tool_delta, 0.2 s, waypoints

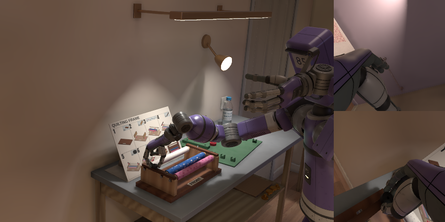R -21 684 1393, 0 100 -1, -98 0 18, 19, tips 15 30 124, 24 65 125, 6 64 124, -10 40 60. L 224 216 914, -98 0 20, 19 -28 94, 96, tips 15 12 123, 21 -106 124, 4 -106 125, -13 -107 122. Base. Camera 805, 1 30 95, 100 -4 0

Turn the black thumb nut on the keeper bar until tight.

R500500499501500560486t502512497i499495499m500497498r500501497 L500500500500500500500 B500500500
